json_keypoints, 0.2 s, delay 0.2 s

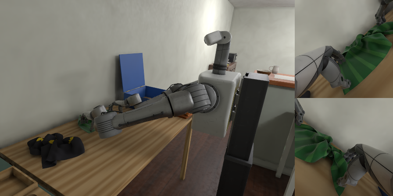R 803 -144 811, 35 3 -93, 93 9 36, 65, tips 12 10 134, 25 91 136, 6 91 135, -11 92 132. L 810 122 809, 31 -9 -95, -91 27 -33, 65, tips 12 -10 134, 25 -92 135, 6 -92 135, -12 -92 132. Base. Camera -95 1010 1426, 44 -84 -31, -87 -49 7
{"right": {"points": [760.4, -147.9, 923.2, 763.3, -147.5, 795.9, 842.3, -140.2, 826.1], "thumb": [11.9, 10.1, 134.1], "index": [25.0, 91.1, 135.8], "middle": [6.3, 91.4, 135.3], "ring": [-11.4, 91.9, 131.5]}, "left": {"points": [771.8, 131.8, 922.7, 771.0, 132.9, 795.5, 848.0, 110.2, 823.1], "thumb": [12.0, -10.5, 134.1], "index": [24.9, -91.5, 135.4], "middle": [6.4, -91.6, 135.4], "ring": [-11.7, -92.2, 131.7]}, "base": [0.0, 0.0, 0.000]}

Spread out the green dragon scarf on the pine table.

{"right": {"points": [738.6, -156.8, 919.6, 734.4, -157.4, 791.5, 819.4, -148.1, 820.4], "thumb": [11.5, 6.7, 134.1], "index": [25.0, 90.7, 135.8], "middle": [6.2, 91.0, 135.3], "ring": [-11.4, 90.4, 131.5]}, "left": {"points": [747.7, 143.1, 919.7, 741.2, 145.8, 791.8, 823.8, 122.5, 818.7], "thumb": [11.2, -5.5, 134.0], "index": [24.9, -91.7, 135.4], "middle": [6.4, -91.9, 135.4], "ring": [-11.6, -92.3, 131.7]}, "base": [0.0, 0.2, 0.000]}
